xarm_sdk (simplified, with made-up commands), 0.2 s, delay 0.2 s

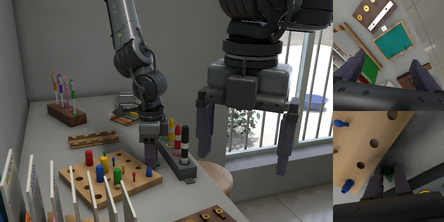R 176 -305 19, -1 0 -100, -93 -36 0, 25. L 463 -12 239, 0 0 -100, 0 100 0, 94. Base. Camera 860 63 442, -85 -40 -34, -43 90 1
right.set_servo_cartesian([175.5, -304.9, 18.8, 179.7, 0.2, -68.6])
right.set_gripper_position(229)
left.set_servo_cartesian([463.0, -12.1, 239.0, 180.0, 0.0, -180.0])
left.set_gripper_position(850)
base.move(0.0, 0.0, 0.0)

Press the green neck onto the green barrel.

right.set_servo_cartesian([175.5, -304.8, 12.8, 179.8, 0.1, -68.6])
left.set_servo_cartesian([463.2, -12.5, 239.1, 180.0, 0.0, -180.0])
base.move(0.2, 0.1, 0.0)
